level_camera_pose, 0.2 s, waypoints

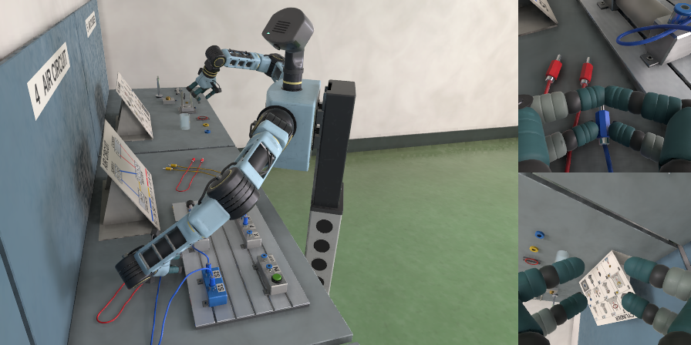R -241 472 1635, -36 87 34, -68 0 -73, 29, tips 19 -23 109, 19 23 109, -19 23 109, -19 -23 109. L -242 742 887, 12 53 84, 99 0 -14, 0, tips 19 5 107, 19 -5 107, -19 -12 108, -19 11 108. Base. Camera 1586, 2 45 89, 100 -4 0
R440618659464587534432500427029t500500500i500500500m500500500r500500500 L440686472512553584599500486000t500500500i500500500m500500500r500500500 B500500500

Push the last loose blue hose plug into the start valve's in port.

L440667470522571567595500468000t500494495i500511491m500513490r500487490 B500500499
